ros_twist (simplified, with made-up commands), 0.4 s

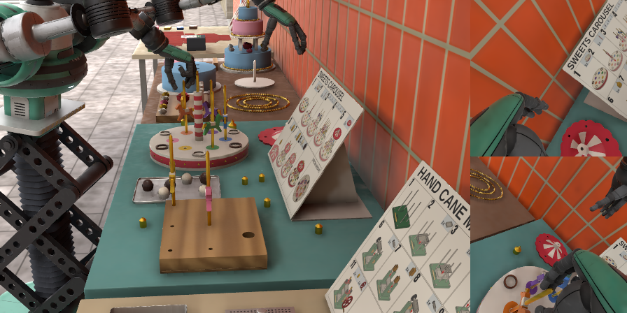R 369 195 164, 7 6 -100, 83 54 9, 22, tips 13 21 125, 21 57 125, 6 59 125, -10 40 66, -22 39 60. L 656 298 260, -1 0 -100, -98 20 1, 96, tips 15 12 123, 21 -106 124, 4 -106 125, -13 -107 122, -28 -104 102. Base. Camera 858 -1389 573, -19 91 -37, 98 20 -1

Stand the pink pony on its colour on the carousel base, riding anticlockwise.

right_twist: {linear: {x: 0.007, y: 0.004, z: 0.006}, angular: {x: 0.00, y: 0.00, z: 0.00}}
right_gripper: {position: 0.012}
right_thumb: {thumb_x: 0.008, thumb_y: 0.027, thumb_z: 0.000}
right_index: {index_x: 0.009, index_y: -0.001, index_z: -0.001}
right_middle: {middle_x: 0.000, middle_y: -0.007, middle_z: 0.000}
right_ring: {ring_x: 0.000, ring_y: 0.000, ring_z: 0.000}
right_little: {little_x: 0.000, little_y: 0.000, little_z: 0.000}
left_twist: {linear: {x: 0.000, y: 0.000, z: 0.000}, angular: {x: 0.00, y: 0.00, z: 0.00}}
left_gripper: {position: 0.096}
left_thumb: {thumb_x: 0.000, thumb_y: 0.000, thumb_z: 0.000}
left_index: {index_x: 0.000, index_y: 0.000, index_z: 0.000}
left_middle: {middle_x: 0.000, middle_y: 0.000, middle_z: 0.000}
left_ring: {ring_x: 0.000, ring_y: 0.000, ring_z: 0.000}
left_little: {little_x: 0.000, little_y: 0.000, little_z: 0.000}
cmd_vel: {linear: {x: 0.000, y: 0.000}, angular: {z: 0.000}}
